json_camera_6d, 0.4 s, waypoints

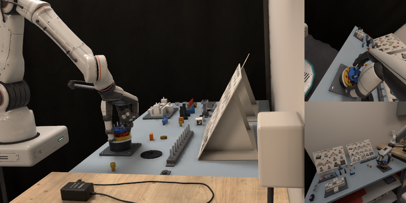R -123 112 1339, 10 97 22, 41 -24 88, 82, tips 22 12 177, 34 117 178, 9 114 178, -14 57 94, -30 55 84. Base. Camera 424, -9 -98 -19
{"arm": {"position": [-0.123, 0.112, 1.339], "rotation": [-0.907, 0.001, 0.420, 0.408, -0.239, 0.881], "gripper": 0.082, "thumb": [0.022, 0.012, 0.177], "index": [0.034, 0.117, 0.178], "middle": [0.009, 0.114, 0.178], "ring": [-0.014, 0.057, 0.094], "little": [-0.030, 0.055, 0.084]}, "base": [0.000, 0.000, 0.000]}

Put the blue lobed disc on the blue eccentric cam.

{"arm": {"position": [-0.123, 0.113, 1.340], "rotation": [-0.908, 0.005, 0.420, 0.407, -0.233, 0.883], "gripper": 0.079, "thumb": [0.022, 0.011, 0.177], "index": [0.034, 0.108, 0.178], "middle": [0.009, 0.113, 0.178], "ring": [-0.014, 0.057, 0.094], "little": [-0.030, 0.056, 0.084]}, "base": [0.000, 0.000, 0.000]}
